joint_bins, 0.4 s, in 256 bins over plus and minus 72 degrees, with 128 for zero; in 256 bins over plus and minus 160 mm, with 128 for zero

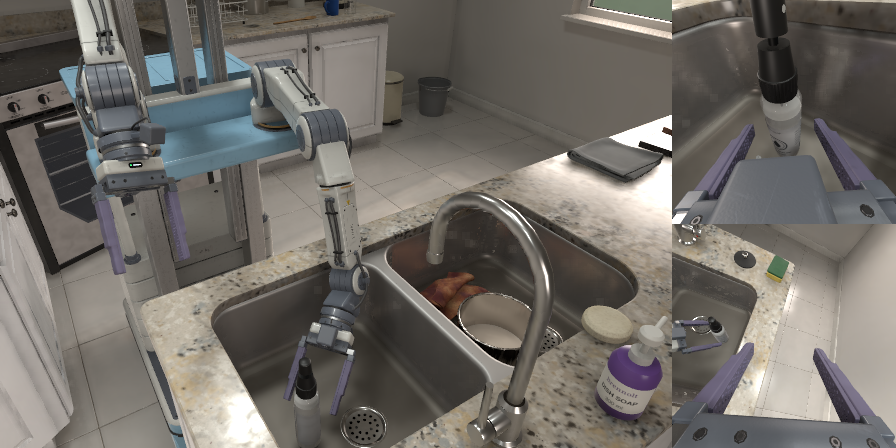R joints 8 14 112 -1 15 159, 798 -258 1169, 62 -9 -78, 16 -96 24, 80. L joints -10 84 73 -57 -43 23, 876 -61 808, 52 -67 -53, -79 -61 0, 80. Torso joints 791. Camera 1394 -328 1593, -70 44 -56, 53 85 0

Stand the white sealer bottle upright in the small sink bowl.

128 128 128 128 128 128 255 128 97 165 143 131 118 255 128
